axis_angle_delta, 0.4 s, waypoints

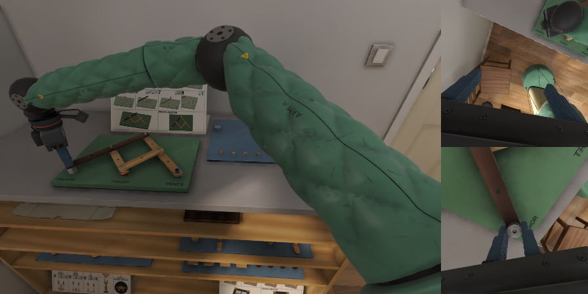R 701 410 66, -1 0 -100, -86 -52 1, 23. L 548 543 485, 0 0 -100, 0 -100 0, 110. Base. Head -6 34. Camera 149 -1 466, 82 -10 -57, -11 -99 1

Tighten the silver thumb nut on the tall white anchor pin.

right position: 0.0 0.0 0.0; rotation: -0.02 -0.02 -1.00 7.0; gripper: 0.0
left position: 0.0 0.0 0.0
base: 0.0 0.0 0.0
